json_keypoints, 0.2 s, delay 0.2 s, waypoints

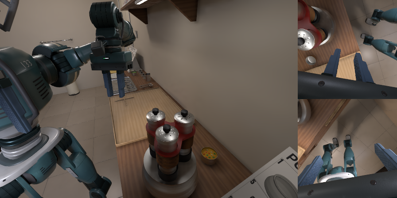R 369 -188 1244, 0 0 -100, 0 -100 0, 110. L 381 112 1180, 1 -14 -99, -100 -4 0, 30. Base. Camera 613 -223 1364, -31 82 -48, 95 31 -8
{"right": {"points": [369.4, -187.7, 1363.6, 369.2, -123.0, 1243.5, 369.1, -253.0, 1243.8]}, "left": {"points": [380.2, 127.7, 1299.1, 356.4, 110.6, 1180.1, 406.0, 112.4, 1180.3]}, "base": [0.0, 0.0, 0.000]}

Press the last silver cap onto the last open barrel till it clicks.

{"right": {"points": [369.5, -188.0, 1364.8, 369.4, -123.0, 1244.8, 369.4, -253.0, 1244.8]}, "left": {"points": [319.5, 150.5, 1309.0, 294.6, 132.6, 1190.4, 344.2, 134.3, 1190.1]}, "base": [-0.3, -0.3, 0.000]}
